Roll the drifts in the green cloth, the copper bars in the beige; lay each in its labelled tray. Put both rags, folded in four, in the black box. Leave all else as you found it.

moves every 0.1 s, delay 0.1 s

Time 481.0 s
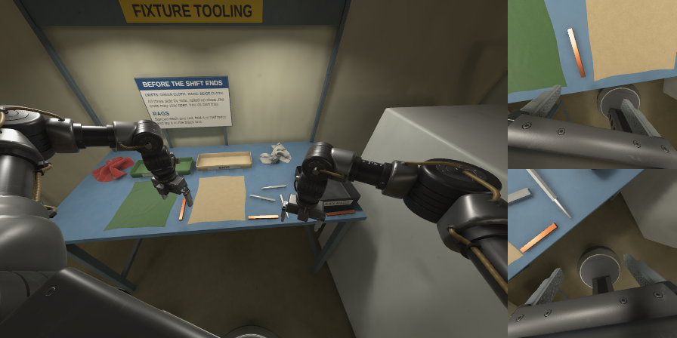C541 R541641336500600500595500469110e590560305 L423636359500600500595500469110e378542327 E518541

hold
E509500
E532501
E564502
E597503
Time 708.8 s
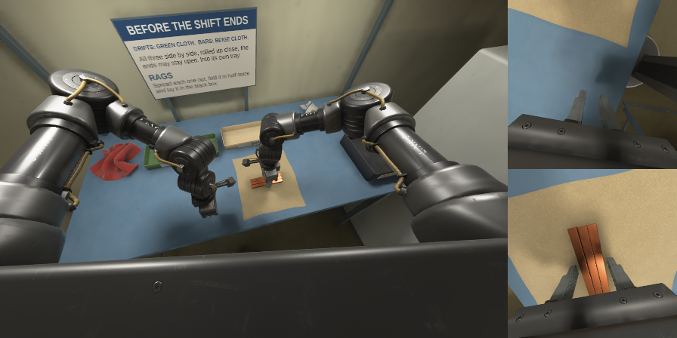C557 R514663342500600501476499597054e566565336 L464652304500600500524500403025e416556328 E497557

R503487498500500500494 L520504499
R512491491e512490501 L523505501
R521496482499500500491 L526505502
R527498478 L528506502
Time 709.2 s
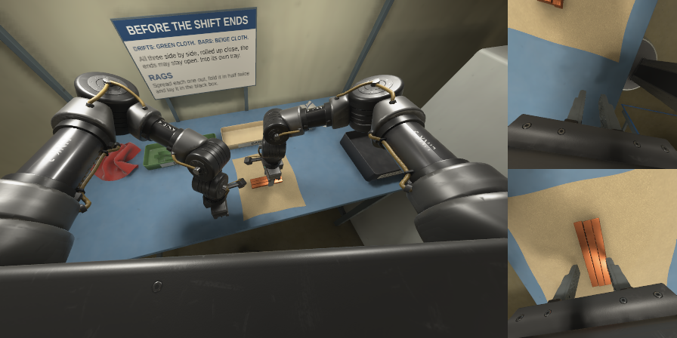C557 R518659338500600501476500597041e572562336 L474654305500600500524500403025e426558330 E497557

R528499478500500500494 L529506503500500500503
R527499478 L528506503
R526498478500500500495 L527506503
R526498478 L527506503
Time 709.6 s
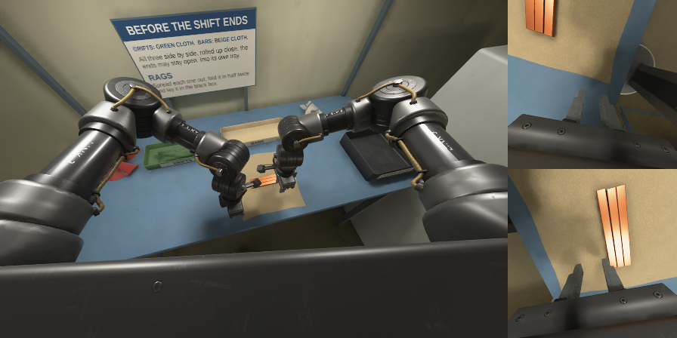C557 R530658329500600501476499597030e583562334 L486656306500600500524500403028e437561330 E497557

R525499479 L527506503e526502498
R520503483 L520506502
R514506487 L512507501
R509507490 L507508500
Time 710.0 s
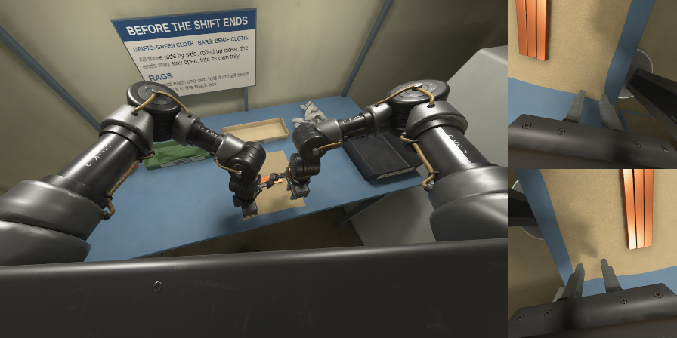C557 R538659322500600501476499597030e591563332 L494659307500600500524500403028e444563329 E497557

R507507491500500500497 L507507499
R509507490 L507507500
R510506491 L508506500
R507504494 L506504500
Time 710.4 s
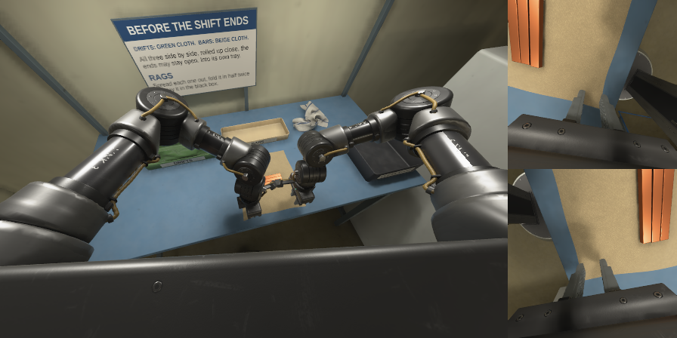C557 R542662318500600501476499597027e595566330 L498662307500600500524500403028e448565328 E497557

R502502498
hold
hold
hold
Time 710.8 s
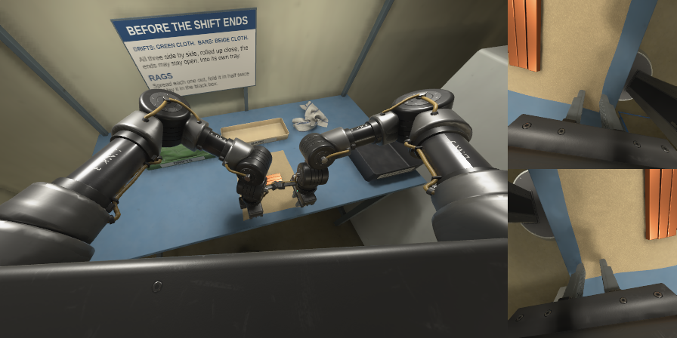C557 R543662317500600501476499597027e596566330 L498662307500600500524500403028e449565328 E497557

hold
R501503499 L500503499
R500505499 L500505500
R500505499 L500506500
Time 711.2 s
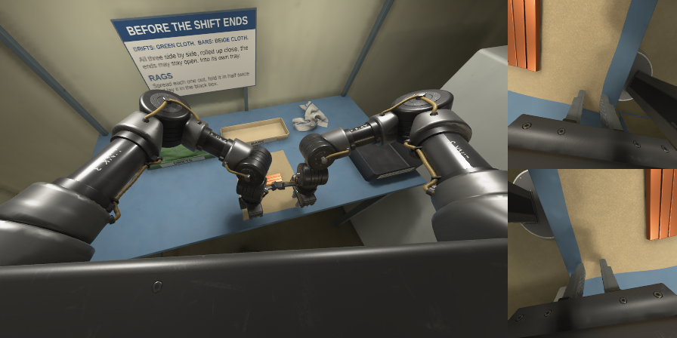C557 R543663317500600501476499597027e595567330 L498663307500600500524500403028e448566328 E497557

R500505499 L500506500
R500506499 L499506500
R500506499 L500505500
R500506499 L500506500
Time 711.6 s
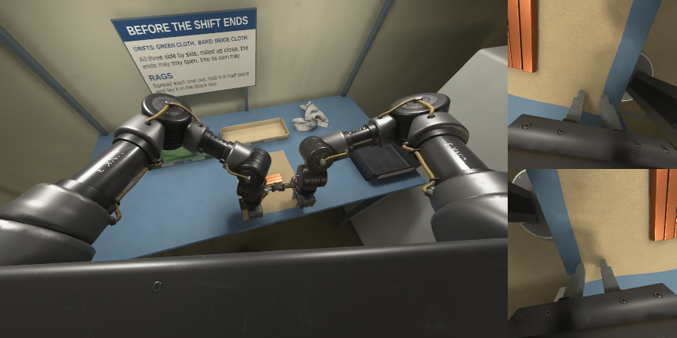C557 R543666317500600501476499597027e595569330 L498665307500600500524500403028e448568327 E497557

R500505499 L500506500
hold
R500502500500500500493 L499502500500500500493
R500502501500500500495e497499501
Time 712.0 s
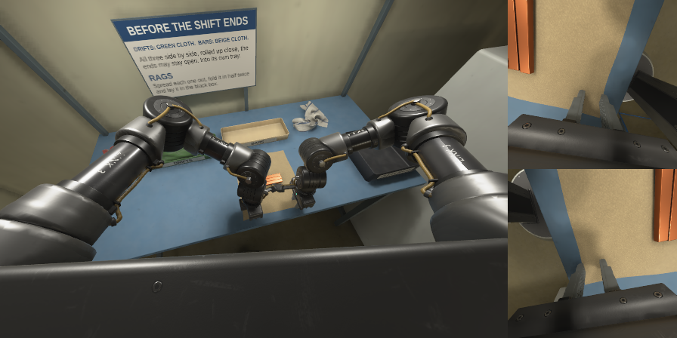C557 R543667317500600501476499597025e595570330 L498667307500600500524500403028e449569327 E497557

R499502502500500500490e497497502 L499502502500500500490
hold
R500502502500500500490 L499502503500500500495
R500502503
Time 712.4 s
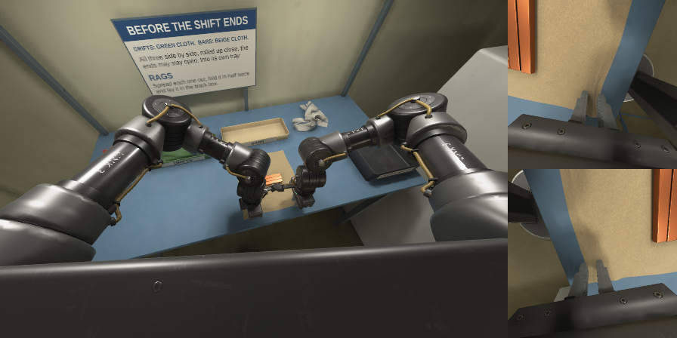C557 R543666317500600501476499597012e595568330 L498666308500600500524500403013e448569328 E497557

R500502503500500500497 L499502502500500500496
R500502502 L499502503
R500502502500501500497 L499502503500500500497
R499502503 L499502503
